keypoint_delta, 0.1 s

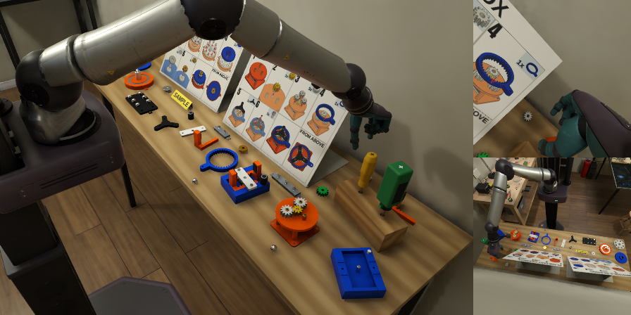R 333 583 773, 10 99 -8, 77 -3 64, 31, tips 15 15 124, 15 78 125, 7 44 74, -10 40 66, -21 39 59. Base. Camera 762, 0 64 77, 100 0 0

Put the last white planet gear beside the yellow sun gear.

R517541533541494482522492488t500500500i500500500m500500500r500500500l499500500 B500500500
